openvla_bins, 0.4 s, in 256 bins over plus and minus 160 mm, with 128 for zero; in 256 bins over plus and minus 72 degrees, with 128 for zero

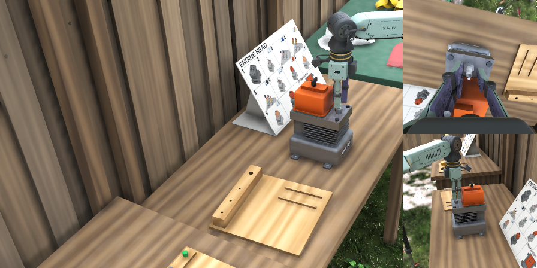R 431 -107 1639, 11 82 56, -41 55 -73, 26. Base. Camera 1088, -11 -82 -56

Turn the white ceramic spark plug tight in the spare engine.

130 134 132 128 126 126 56 128 128 128
